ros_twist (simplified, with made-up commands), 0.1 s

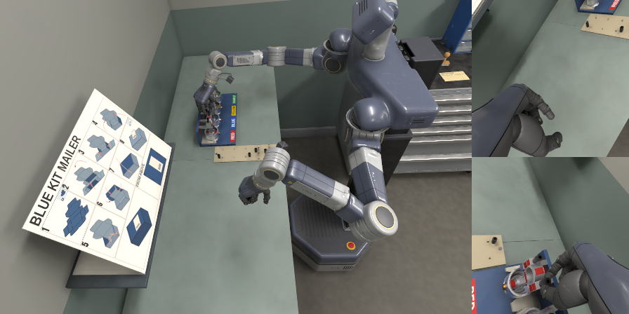R 646 -160 158, 0 0 -100, 70 72 0, 2, tips 14 35 124, 16 58 126, 7 45 72, -9 41 65, -21 40 57. L 419 372 241, -24 11 -96, -88 40 26, 12, tips 15 -27 124, 15 -65 125, 7 -43 74, -10 -40 66, -22 -39 60. Base. Camera 410 880 1074, 8 -64 -77, -100 -2 -9

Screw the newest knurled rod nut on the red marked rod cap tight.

right_twist: {linear: {x: 0.000, y: 0.000, z: 0.000}, angular: {x: 0.00, y: 0.00, z: 0.00}}
right_gripper: {position: 0.006}
right_thumb: {thumb_x: 0.001, thumb_y: -0.023, thumb_z: 0.001}
right_index: {index_x: -0.006, index_y: 0.022, index_z: 0.000}
right_middle: {middle_x: 0.000, middle_y: 0.000, middle_z: 0.000}
right_ring: {ring_x: 0.000, ring_y: 0.000, ring_z: 0.000}
right_little: {little_x: 0.000, little_y: 0.000, little_z: 0.000}
left_twist: {linear: {x: 0.000, y: 0.000, z: 0.000}, angular: {x: 0.00, y: 0.00, z: 0.00}}
left_gripper: {position: 0.012}
left_thumb: {thumb_x: 0.000, thumb_y: 0.000, thumb_z: 0.000}
left_index: {index_x: 0.000, index_y: 0.000, index_z: 0.000}
left_middle: {middle_x: 0.000, middle_y: 0.000, middle_z: 0.000}
left_ring: {ring_x: 0.000, ring_y: 0.000, ring_z: 0.000}
left_little: {little_x: 0.000, little_y: 0.000, little_z: 0.000}
cmd_vel: {linear: {x: 0.000, y: 0.000}, angular: {z: 0.00}}
